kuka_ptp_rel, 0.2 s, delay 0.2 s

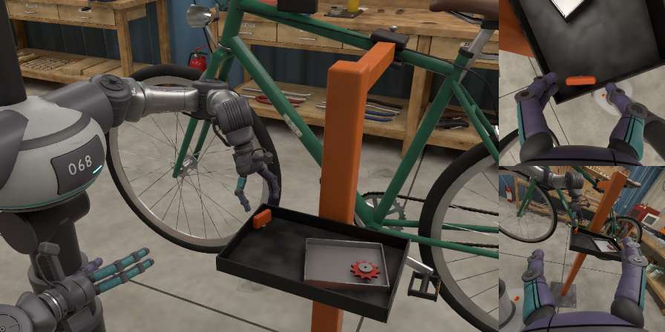R joints 132 65 23 108 25 -57 -59, 313 -152 163, 10 99 -7, 90 -6 42, 83, tips 0 -50 96, 8 49 97, -8 49 97. L joints 63 64 122 122 69 82 -62, 350 205 67, 38 -13 -92, -44 -90 -6, 53, tips 0 33 96, 8 -32 97, -8 -32 97. Torso joints 370. Camera 685 -530 560, -39 80 -46, 90 43 -1

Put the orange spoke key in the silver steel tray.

L: PTP_REL {A1 -1.31, A2 -0.16, A3 -1.24, A4 -0.50, A5 -1.77, A6 -1.87, A7 0.14}
L: GRIP(53.5)
